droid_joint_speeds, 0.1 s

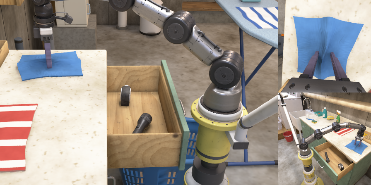R joints 26 56 4 42 0 77 -38, 557 -270 917, 1 0 -100, -20 98 0, 40. Camera 346 891 1473, -9 -86 -51, -100 8 4

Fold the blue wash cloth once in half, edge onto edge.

[0.01, 0.07, -0.04, -0.08, 0.01, 0.09, -0.01, 0.61]
